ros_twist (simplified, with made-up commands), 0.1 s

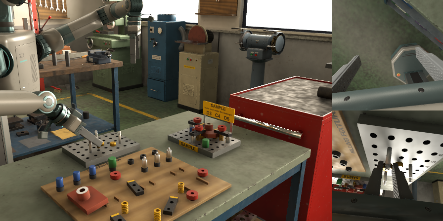R 484 -295 58, 51 49 -71, -69 72 0, 21. L 556 259 273, 0 0 -100, 0 -100 0, 128. Base. Camera 784 -1407 540, -4 95 -31, 100 5 1

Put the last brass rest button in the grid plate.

right_twist: {linear: {x: -0.001, y: 0.001, z: -0.037}, angular: {x: 0.00, y: 0.00, z: 0.00}}
right_gripper: {position: 0.012}
left_twist: {linear: {x: 0.000, y: 0.000, z: 0.000}, angular: {x: 0.00, y: 0.00, z: 0.00}}
left_gripper: {position: 0.128}
cmd_vel: {linear: {x: 0.000, y: 0.000}, angular: {z: 0.00}}
